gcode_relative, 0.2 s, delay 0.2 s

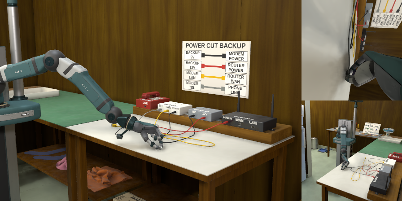R 732 423 14, 78 -8 -62, 24 96 17, 1, tips 15 34 124, 16 57 126, 7 44 70. Base. Camera 1710 -576 453, -71 69 -17, 70 72 -1

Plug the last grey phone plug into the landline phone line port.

G91 G1 X0.0 Y0.0 Z0.0 A0.0 B0.0 C0.0 S0.5
M100 (thumb) 1.5 6.3 -1.6
M100 (index) 1.7 -6.0 -3.1
